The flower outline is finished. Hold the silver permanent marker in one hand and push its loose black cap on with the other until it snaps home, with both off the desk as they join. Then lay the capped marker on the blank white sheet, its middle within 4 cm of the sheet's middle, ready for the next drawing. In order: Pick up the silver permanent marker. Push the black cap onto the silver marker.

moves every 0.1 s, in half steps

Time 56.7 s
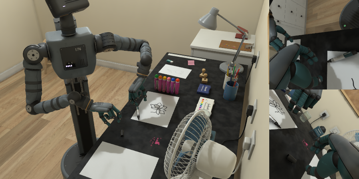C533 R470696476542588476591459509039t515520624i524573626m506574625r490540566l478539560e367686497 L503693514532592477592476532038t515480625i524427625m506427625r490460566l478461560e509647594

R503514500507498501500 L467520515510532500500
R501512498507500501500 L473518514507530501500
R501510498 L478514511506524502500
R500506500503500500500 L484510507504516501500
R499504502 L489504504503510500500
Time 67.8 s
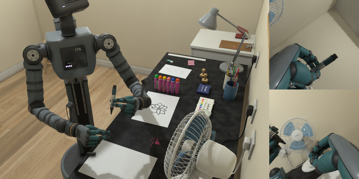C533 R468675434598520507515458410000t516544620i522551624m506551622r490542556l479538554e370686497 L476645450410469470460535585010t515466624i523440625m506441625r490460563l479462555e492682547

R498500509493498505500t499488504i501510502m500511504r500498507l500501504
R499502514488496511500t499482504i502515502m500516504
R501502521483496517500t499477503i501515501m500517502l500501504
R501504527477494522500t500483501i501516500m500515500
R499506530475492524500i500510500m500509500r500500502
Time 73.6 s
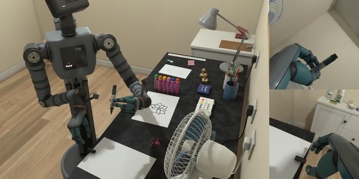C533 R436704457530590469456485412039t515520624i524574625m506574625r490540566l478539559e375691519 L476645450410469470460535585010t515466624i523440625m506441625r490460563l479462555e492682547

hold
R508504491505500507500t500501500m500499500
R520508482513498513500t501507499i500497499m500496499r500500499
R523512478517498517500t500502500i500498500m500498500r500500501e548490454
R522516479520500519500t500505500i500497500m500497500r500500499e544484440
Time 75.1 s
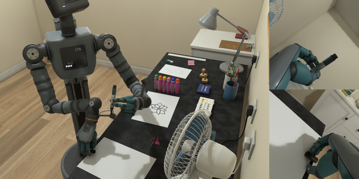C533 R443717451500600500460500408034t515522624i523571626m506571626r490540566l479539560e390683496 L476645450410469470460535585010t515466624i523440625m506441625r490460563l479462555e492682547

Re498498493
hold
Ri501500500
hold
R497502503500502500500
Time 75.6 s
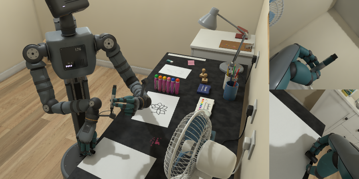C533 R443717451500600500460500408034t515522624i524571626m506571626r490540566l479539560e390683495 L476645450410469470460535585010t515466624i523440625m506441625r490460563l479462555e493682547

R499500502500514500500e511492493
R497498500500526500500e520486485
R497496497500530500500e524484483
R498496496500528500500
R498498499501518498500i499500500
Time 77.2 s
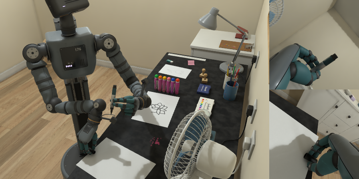C533 R443717450500600500439500421015t515530625i524560626m506560626r490540566l479539560e395680492 L476645450410469470460535585010t515466624i523440625m506441625r490460563l479462555e492682547

Rt501510497i499495498m500496497r500500499l500500499
Rt502520494i498489496m500490495r500500497l500500497
Rt502526491i498487495m499487494l501500497
Rr500500497
Rm499488495r500500497l501501497
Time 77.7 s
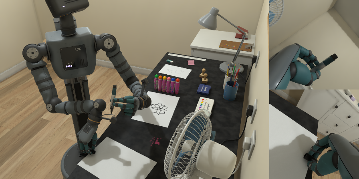C533 R443717450500600500439500421011t515531624i524558625m506558625r490540563l479539557e395680492 L476645450410469470460535585010t515466624i523440625m506441625r490460563l479462555e492682547

hold
Rr500500497
Rt503525491r500500497l500500498
R499502502
Rr500501497l500500498
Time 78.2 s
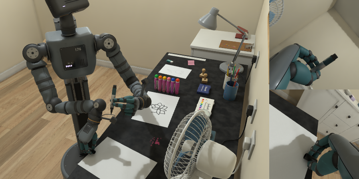C533 R443716450500600500439500421011t515531624i524557625m506558625r490540559l479540553e395680492 L476645450410469470460535585010t515466624i523440625m506441625r490460563l479462555e492682547

hold
hold
R500494500498500499500r499501499l500501499
R503484500497498497500e505502507
R512472495492490488500e493500496
R523466491489484478500r500502499l500501499e476496475
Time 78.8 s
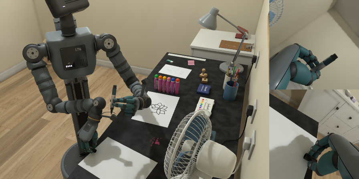C533 R445713450504600497442500419011t515531624i524557625m506558626r490542557l478541551e395680493 L476645450410469470460535585010t515466624i523440625m506441625r490460563l479462555e492682547

R534466484488482477500e479486462
R542468480488484477500e493484468
R540476483491488482500
R530484489493490489500
R515490494
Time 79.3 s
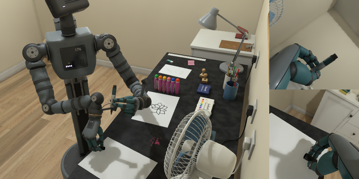C533 R456706445522597490454501411011t515531624i524557625m506558626r490543556l478542551e393677486 L476645450410469470460535585010t515466624i523440625m506441625r490460563l479462555e493682547

hold
R497498500500500497500
hold
hold
R494500498499496494500
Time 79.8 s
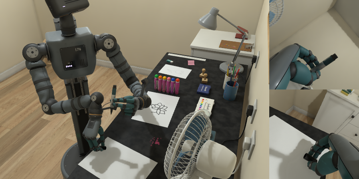C533 R456705444524597489454502411011t515531624i524557625m506558626r490543556l478542551e393677486 L476645450410469470460535585010t515466624i523440625m506441625r490460563l479462555e493682547

R491500495500490487500
R488498490499486479500
R487496487499482473500t504525491m499488494
R489494485499478470500
R489490485496478471500
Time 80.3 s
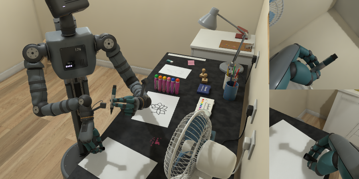C533 R455705441544589494469509405011t515531624i524557625m506558625r490543556l478542551e379681487 L476645450410469470460535585010t515466624i523440625m506441625r490460563l479462555e493682547

R491488485496478471500
R494486485494478472500
R496482483494478472500
R497480485494476472500e450488492
R500480484492476472500e454484490
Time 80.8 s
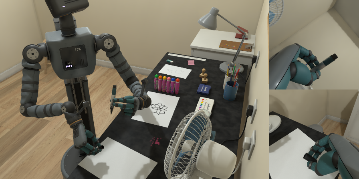C533 R455700437567574502493509401011t516531624i524557625m506557625r490543556l478542551e363680487 L476645450410469470460535585010t515466624i523440625m506441625r490460563l479462555e493682547

R503476484490478474500e462486489
R506474487490478474500e470486489
R509470486488478474500e475484487
R510468488486480473500e480482483
R513468490484482472500
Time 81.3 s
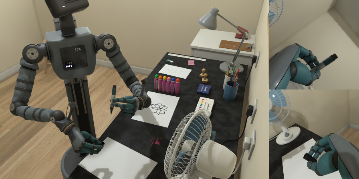C533 R457692433582556511515497401011t516531624i524557625m506557625r490543556l478542551e355676483 L476645450410469470460535585010t515466624i523440625m506441625r490460563l479462555e493682547

R515466491483482473500
R515464494483484473500
R517464496482486472500
R518466500480488471500
R517468504480492471500
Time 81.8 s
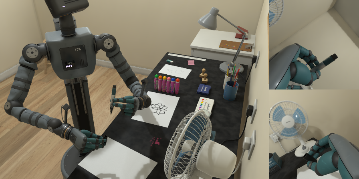C533 R463682431592535516526474407011t516531624i524557625m506557625r490543556l478542551e354670478 L476645450410469470460535585010t515466624i523440625m506441625r490460563l479462555e493682547

R518470510482496472500
R518476512485502477500
R514482514490506484500
R510486513494510492500
R507490511500510497500
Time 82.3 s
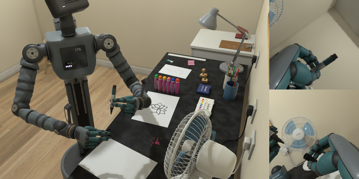C533 R467675433597520510518458411011t516531624i524557625m506557625r490543556l478542551e359677483 L476645450410469470460535585010t515466624i523440625m506441625r490460563l479462555e493682547

R502496507501506498500
hold
hold
hold
R496496505 L497504500
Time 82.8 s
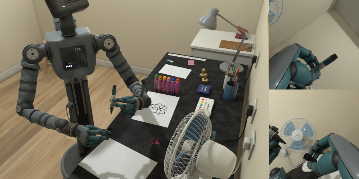C533 R468675434598520507515458410011t516531624i524557625m506557625r490543556l478542551e361679486 L476646450410469470460535585010t515466624i523440625m506441625r490460563l479462555e493682547

R495492509502502501500 L497508497
R495488512503502503500 L495510496
R497486513 L495512496
R500484510502500501500 L494514495
R501484508 L494514495
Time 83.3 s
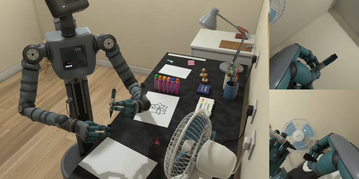C533 R468672436597521507515460409011t516531624i524557625m506557625r490543556l478542551e361681489 L475649448410469470460535585010t515466624i523440625m506441625r490460563l479462555e491683545

R501484508 L495514496
R500484510 L497514495
R501484511 L497514495
R501486508 L495512496
R501488506 L497508497
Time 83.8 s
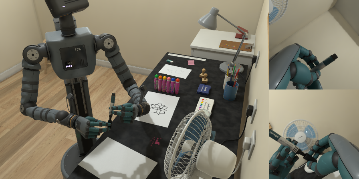C533 R468668438597521507515460409011t516531624i524557625m506557625r490543556l478542551e363683491 L474653446410469470460535585010t515466624i523440625m506441625r490460563l479462555e489684544

R501492506t502525491i497488496 L497506497
hold
R499498502
hold
R499498502
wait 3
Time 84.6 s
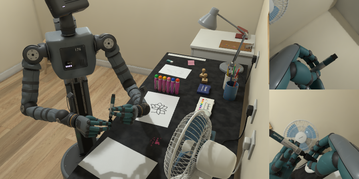C533 R468667438597521507515460409011t515531624i523558626m506557625r490543556l478542551e363683492 L474654446410469470460535585010t515466624i523440625m506441625r490460563l479462555e488684543

L499500504
hold
hold
hold
L496500499
L497504497
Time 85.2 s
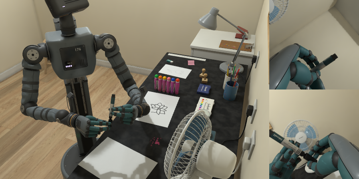C533 R468667438597521507515460409011t515531624i523558626m506557625r490543556l478542551e363683492 L474654446410469470460535585010t515466624i523440625m506441625r490460563l479462555e488684543

L497506497
Rt501525491m500488494 L497506497
L497508497
L497508497
hold
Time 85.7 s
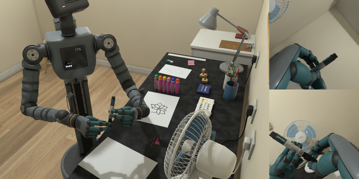C533 R468667438597522507515461409011t514531624i523558626m507558625r490543556l478542551e363683492 L474656445410469470460535585010t516466624i523440625m506441625r490460563l479462555e487684542

hold
hold
L499500502
L497498503
hold
L495500503
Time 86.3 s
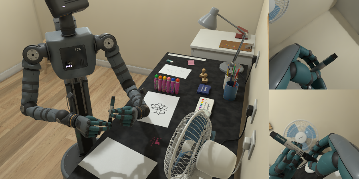C533 R468667438597521507515460409011t514531624i523557626m507558625r490543556l478542551e363683492 L474656445410469470460535585010t516466624i523440625m506441625r490460563l479462555e487684542

L496500505
L499502504
L503502503
Rt504525491i499490496 L504500501
L503498500
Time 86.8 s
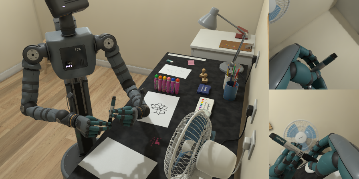C533 R468667438597521507515460409011t513531624i523557626m507558626r490543556l478542551e363683492 L474656446410469470460535585010t516466624i523440625m506441625r490460563l479462555e487684542

L500496497
L498496496
L495496496
L493496499
L492498504
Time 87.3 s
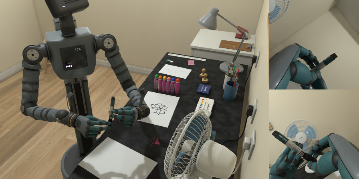C533 R468667438598521507515460409011t515531624i524558626m507558626r490543556l478542551e363683492 L474656444410470470460535585010t516466624i523440625m506441625r490460563l479462555e487684541

hold
L498500506
Rt504525491i498489496 L499502504
L500502500
L500502500
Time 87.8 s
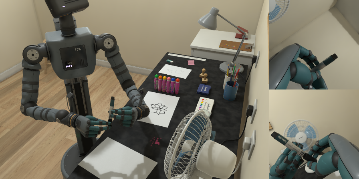C533 R468667439597521507515460409011t515531625i524557626m507558625r490543556l478542551e363683492 L474656445410469470460535585010t515466624i523440625m506441625r490460563l479462555e487684542

hold
hold
hold
Rt505534485i497484494m498483491 Lt501489497i500505498m500505498r500500502l500499504
R497496503t505536484i496483493m498482490 L497500500t502476491i499511496m500511495r500499499l500499502
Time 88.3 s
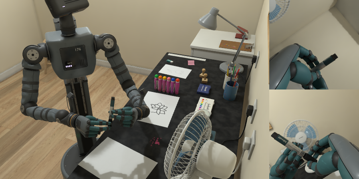C533 R468667439597521507515460409011t515532624i524557626m505557625r490543556l478542551e363683492 L474657445410469470460535585011t515466624i524440625m506441625r490460564l479462557e487684542

R499494504t505537483i496482492m499481489 L497502500t504466484i498517493m500516492r500500497l500499499
Rm500481489 L497502500r500500497
R500494503 L497504500m498517491r500500497
R501492506500500497500 L496504499501500498500r500500497l501499498
R501488506 L495506496l500499498
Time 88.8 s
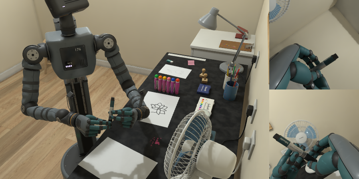C533 R469666439598521506514461409010t515532625i522557626m508558626r490543556l478542551e364683492 L474657444410470470460535585009t517466624i525441625m504442625r490459559l479460554e487684541

R502486507498498496500 L495510496503498497500m501516492r500499497l500499498
R502484507 L495512496504498498500
R501484508498498496500 L495512496504500498500
R501484508 L495512496r499499499l500499499
hold
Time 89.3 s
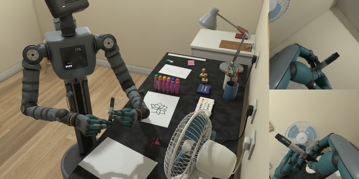C533 R469666439598521507515460409010t514532624i522557626m508558626r490543556l478542551e364683492 L474658444409471469460534585009t520466624i526441625m509442625r490458557l478459552e487684541

R502488507 L497506500
R501492506500500497500 L497502503500498500500t498466484m496515493r500499499l500499499
R500498503500500500500 L499498504499500502500
R499500502t508537483i498483493 L499496504
R497502500500500500500
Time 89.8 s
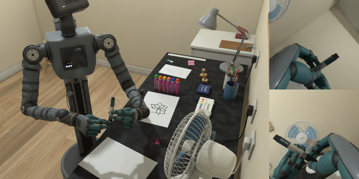C533 R469666439598520507515460409011t515532625i523557626m508558626r490543556l478542551e364683492 L474657444410470470460535585009t518465624i525441625m506441625r490457556l478458551e487684541

hold
R499500502 L496498502
hold
hold
R499500502 L497496503
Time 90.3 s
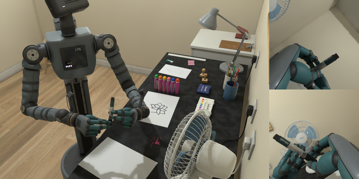C533 R468666439598520507515461409010t516532625i523557626m508557626r490543556l478542551e364683492 L474657444410470469460534585009t517465624i525441625m506441625r490457556l478458551e487684541

R499502502
hold
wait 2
Lt499482493i498508497m500509496
Lt501500500i500501500m500501500
Lt500501500i500499500m500499500
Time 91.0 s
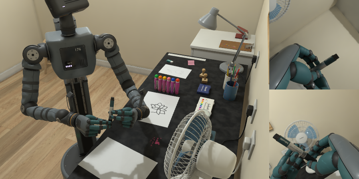C533 R468666439598520507515461409010t516532625i523557626m508557625r490543556l478542551e363683492 L474657444410470469460534585011t517466624i525440625m506441625r490457556l478458551e487684541

Lt500501500i500498500m500498500
Lt500501500i500498500m500498500
L499498502t500502500i500497500m500497500
Lt500509500i500491500m500492500r500502503l500502503
Lt499513500i499486500m500487500r500503504l500501503
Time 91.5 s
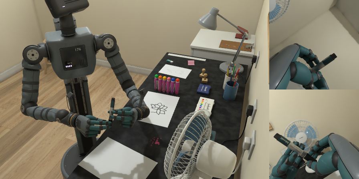C533 R468666439598521507515461409010t516532625i523557626m508557625r490543556l478542551e363683492 L474657444410470470460535585017t517469625i525437625m506437626r490457556l478458551e487684541

Lt499512500m500488500r500502506l501502506
Lt499507500i499494500l501501503
Lt499503500m501497500
R499498502 Lr500500502l500500502
Lr500500502
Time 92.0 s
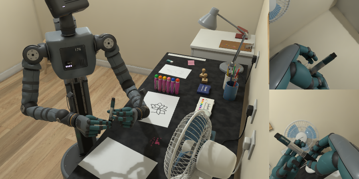C533 R468666439598521507515461409010t517532625i523557626m508557625r490543556l478542551e363683492 L474657444410470470460535585043t515482625i524424625m506424626r490460563l478460556e487684541

Lr500500502
Lr500500502l500500502
Lr500500502
L503500505
L514502509l501501501e510494500
R497498500499502502500 L537506515e511494499
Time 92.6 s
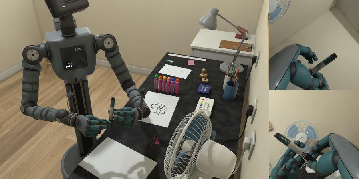C533 R468666439598521507515461409010t517532625i523557626m508557625r490543556l478542551e364683492 L475657445410470470460534585043t515482625i524424625m507424626r490460566l478460560e488684542

R497500500498502506500t504537482i497483493 L566512526e514492499
R499500502493504512500 L584512536e527486502
R497498500485508521500 L589504540e533484498
R496502502484508529500 L583498537e529484493
R496504502484508529500 L573494534e529480493
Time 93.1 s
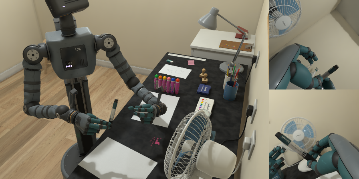C533 R468667438594533500516456412010t517532624i523558626m508557625r490543556l478542551e366684494 L495660453410470469460534585043t515482625i524424625m507424626r490460566l479461560e494681542

R496506499484510529500 L558494527e528480494
R495508496486510530500 L540494520e522484495
R495512496486508530500 L523496513e514490496
R497514497486506530500 L506496505e505494494
R495518496487506531500t503536483 Le501498496
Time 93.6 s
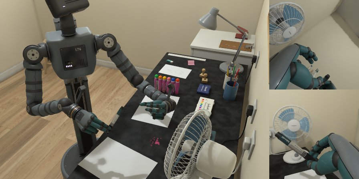C533 R467671437578560485524449417010t517532624i523558626m508557625r490543556l478542551e370684493 L508659458410470470460534585043t515482625i524424625m507424626r490460566l479461560e499677542

R495520496489506532500
R497526495490506534500
R497530495493506533500
R496534492496506533500
R498538490496504533500e516484474
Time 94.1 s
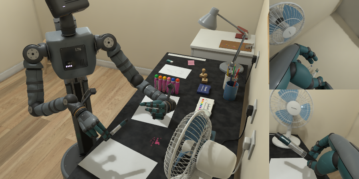C533 R466679435557579477534452419010t516532624i523558626m508557625r490543556l478542551e374682489 L508659458410470470460534585043t515482625i524424625m507424626r490460566l479461560e499677542

R499544489498502534500e509476461
R497550487502502535500e515476463
R499554486506502534500e526480475
R503558487510502532500
R506562487514500530500
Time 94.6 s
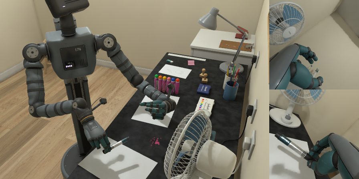C533 R465696430524595479547470417010t516532624i523558626m508557625r490543556l478542551e380677481 L508659458410470470460534585043t515482625i524424625m507424626r490460566l479461560e499677542

R507564485517500530500
R507560485517500524500
R507552488513500516500
R506542492508500509500
R504532495
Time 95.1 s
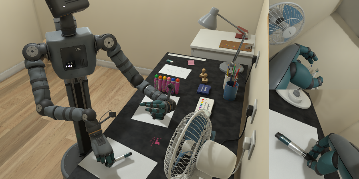C533 R466711427505600492551491414010t516532624i523558626m508557625r490543556l478542551e390673479 L508659458410470469460534585043t515482625i524424625m507424626r490460566l479461560e499677542

R503522497
R500516500
R499510502
R497506500t502536483i498483493
R497504500
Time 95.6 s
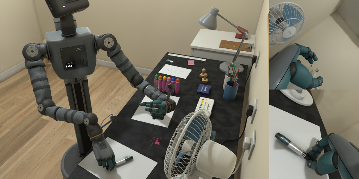C533 R467716426505600493551491415010t516532625i523558626m508557625r490543556l478542551e391673480 L508659458410470470460534585043t515482625i524424625m507424626r490460566l479461560e499677542

hold
Ri496485494
hold
hold
R496504502
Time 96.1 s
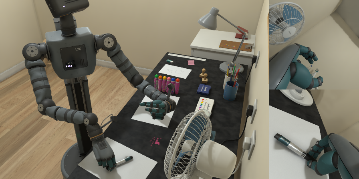C533 R467716426505600492551491415010t516532624i523558626m508557625r490543556l478542551e391673480 L508659458410470470460535585043t515482625i524424625m507424626r490460566l479461560e499677542

hold
L497498500
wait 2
R496500502t502528489i498488496m497486493
R496496502t500510497i500496499m499495498
R496494502t500499500i500501500m501500500 L496498502
R497492500t500499500m502501500
